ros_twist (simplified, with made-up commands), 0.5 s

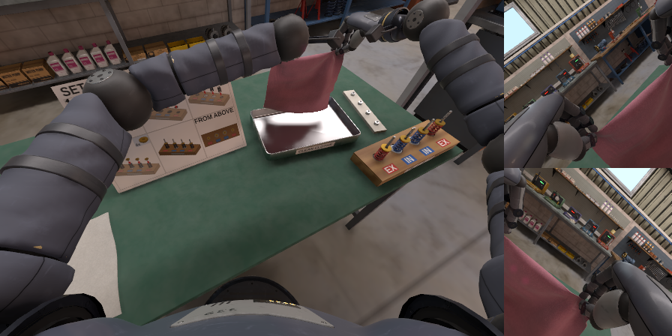R 762 -257 244, 39 20 -90, 79 42 44, 0, tips 17 43 122, 22 57 126, 4 52 124, -12 50 122, -28 52 109. L 709 -70 244, 45 3 -90, -89 -6 -45, 0, tips 16 -42 123, 22 -56 126, 4 -53 124, -12 -49 122, -27 -51 110. Base. Head 0 55. Camera 122 0 541, 57 0 -82, 0 -100 0

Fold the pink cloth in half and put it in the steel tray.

right_twist: {linear: {x: -0.058, y: -0.016, z: -0.040}, angular: {x: -0.03, y: 0.04, z: -0.01}}
right_gripper: {position: 0.000}
right_thumb: {thumb_x: 0.000, thumb_y: 0.000, thumb_z: 0.000}
right_index: {index_x: 0.000, index_y: 0.000, index_z: 0.000}
right_middle: {middle_x: 0.000, middle_y: 0.000, middle_z: 0.000}
right_ring: {ring_x: 0.000, ring_y: 0.000, ring_z: 0.000}
right_little: {little_x: 0.000, little_y: 0.000, little_z: 0.000}
left_twist: {linear: {x: -0.058, y: -0.016, z: -0.041}, angular: {x: 0.00, y: 0.08, z: 0.00}}
left_gripper: {position: 0.000}
left_thumb: {thumb_x: 0.000, thumb_y: 0.000, thumb_z: 0.000}
left_index: {index_x: 0.000, index_y: 0.000, index_z: 0.000}
left_middle: {middle_x: 0.000, middle_y: 0.000, middle_z: 0.000}
left_ring: {ring_x: 0.000, ring_y: 0.000, ring_z: 0.000}
left_little: {little_x: 0.000, little_y: 0.000, little_z: 0.000}
cmd_vel: {linear: {x: 0.000, y: 0.000}, angular: {z: 0.000}}
head: {pan: 0.00, tilt: 0.00}
